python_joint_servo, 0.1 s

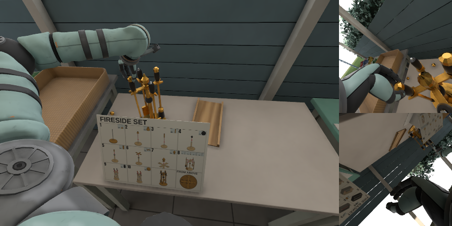R joints -19 65 9 113 -20 13 -14, 460 -438 318, 97 -26 -2, 26 96 -5, 16, tips 13 25 105, 20 54 105, 6 53 105. L joints 70 87 -65 105 106 -123 156, 461 468 336, 0 0 -100, -17 -99 0, 17, tips 13 -23 104, 20 -53 105, 5 -53 105. Torso joints 290. Base. Head 32 44. Camera 101 44 701, 56 38 -74, 53 -85 -4
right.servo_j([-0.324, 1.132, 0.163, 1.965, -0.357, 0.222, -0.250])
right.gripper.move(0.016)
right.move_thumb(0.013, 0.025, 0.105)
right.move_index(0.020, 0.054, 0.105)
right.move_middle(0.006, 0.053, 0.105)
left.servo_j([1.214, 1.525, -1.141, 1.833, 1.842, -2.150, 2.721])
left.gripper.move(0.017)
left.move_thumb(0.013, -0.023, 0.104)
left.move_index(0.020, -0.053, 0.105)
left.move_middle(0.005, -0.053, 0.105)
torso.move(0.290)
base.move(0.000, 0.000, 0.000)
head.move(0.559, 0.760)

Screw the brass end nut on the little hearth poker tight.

right.servo_j([-0.326, 1.131, 0.164, 1.966, -0.357, 0.221, -0.250])
right.move_middle(0.006, 0.054, 0.105)
left.servo_j([1.151, 1.573, -1.085, 1.883, 1.737, -2.007, 2.523])
left.gripper.move(0.002)
left.move_thumb(0.014, -0.037, 0.100)
left.move_index(0.019, -0.046, 0.104)
left.move_middle(0.005, -0.045, 0.102)
head.move(0.557, 0.760)
